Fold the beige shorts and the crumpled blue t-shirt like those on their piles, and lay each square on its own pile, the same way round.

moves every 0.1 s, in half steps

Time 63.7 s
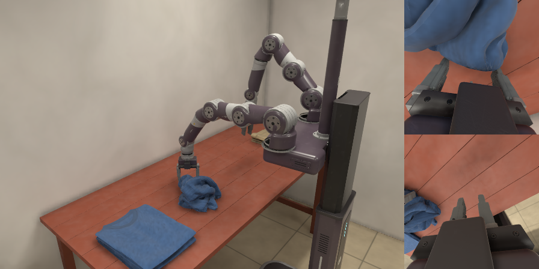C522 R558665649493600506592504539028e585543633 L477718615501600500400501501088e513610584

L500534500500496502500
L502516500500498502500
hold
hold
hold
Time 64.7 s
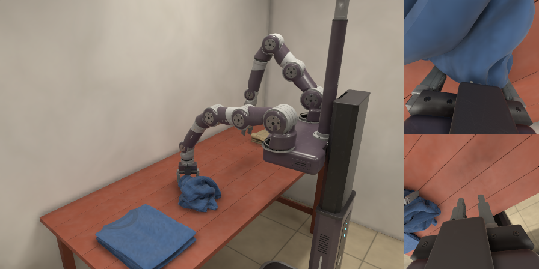C522 R558665649493600506592504539028e585543633 L477724613500600500400500499088e513615583

hold
hold
L502498498500502500460
L502498498500502500460
L502498498500500500490
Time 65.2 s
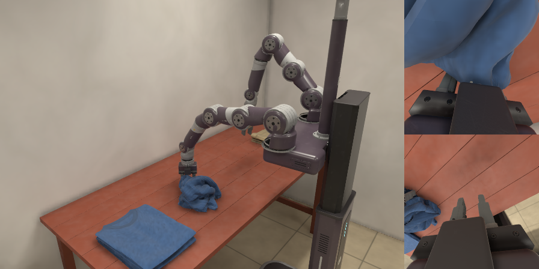C522 R558665649493600506592504539028e585543633 L477724613500600500400500500061e513615583

L502498500500500500490
L502498500500500500490
L502498498500500500490
L502498498500500500490
L502498498500500500490
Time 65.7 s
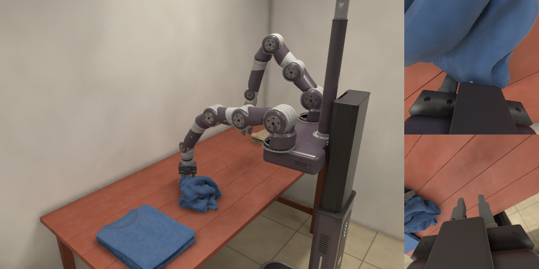C522 R558665649493600506592504539028e585543633 L477724613500600500400500500043e513615583

L502498498500500500490
L502498498500500500490
L502498498502500500490
L502498500502500500490
L502498500500500500490
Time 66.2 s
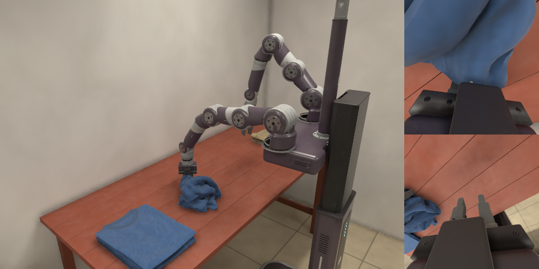C522 R558665649493600506592504539028e584543633 L477724613500600501400500500016e513615583

L502498498500500500490
L502498498500500500492
L502498498500500500493
L502500500500500500495
L502500500500500500495
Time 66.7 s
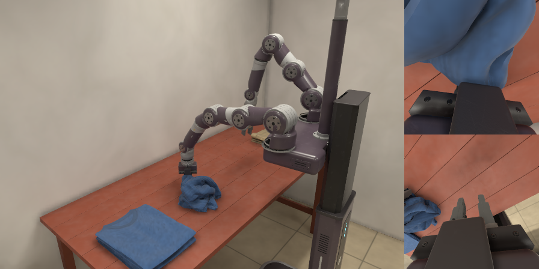C522 R558665649493600506592504539028e584543633 L477724613500600500400500499009e513615583

L502498498500500500495
hold
hold
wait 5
R506498504502494502500 L502480498
R510498510502488504500 L504458498502498502500
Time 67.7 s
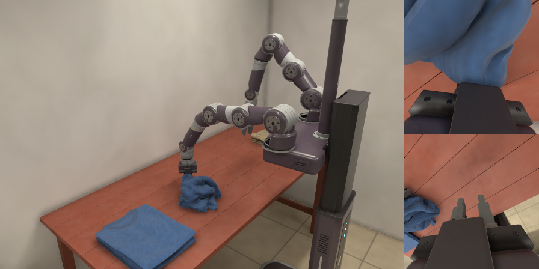C522 R559665650492599506591504542028e585543633 L477721613500600501400500499009e513613583

R517496515504484504500 L506434500
R521494519506480506500 L510418500502498500500
R521492521506476508500 L512410499502498500500
R521492521506476506500 L512408501502498500500
R521490521504476506500 L512408501502498500500
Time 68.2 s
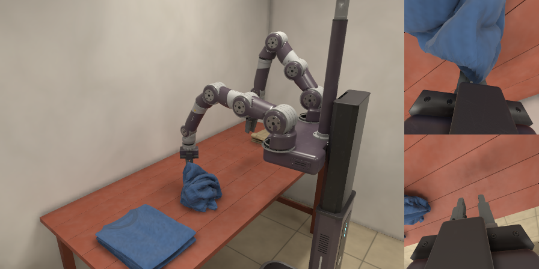C522 R564664656486599510580505559028e589541636 L480699613498600504400499497009e514589583

R519490521504476508500 L512408501504496500500
R519490521504476510500 L512408501508496502500
R517486521502476512500e529494519 L514410501514496501500
R515482521504478510500e531492513 L516410503516494501500
R515482519510480510500e526490505 L518408505518494501500
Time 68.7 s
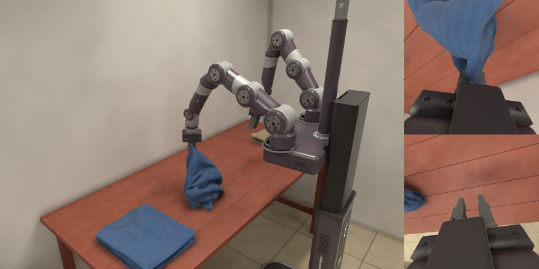C522 R568661662475596512565507576028e596539639 L483674614496599515400497492009e519566577

R511478520512480509500e526488503 L520410505518496501500
R511474520510480510500e528486503 L520410505518494503500
R511472520510480510500e530486501 L520410507518494503500
R511472520510480508500e530486499 L522412509518496501500
R509470518510480510500e528488497 L522412509520496501500
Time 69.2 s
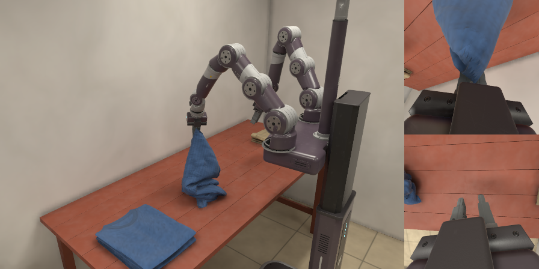C522 R571654667464592516548504588028e605535640 L489650616492594532401496487009e530547568

R509470518510480510500e530488495 L522410509520494501500
R509470516510482510500e528488493 L522410507518494503500
R508470512510482510500e526490493 L520410507518494503500
R508470512512480509500e526490493 L520408509520496503500
R508472510512482509500e524492491 L520410509520496503500
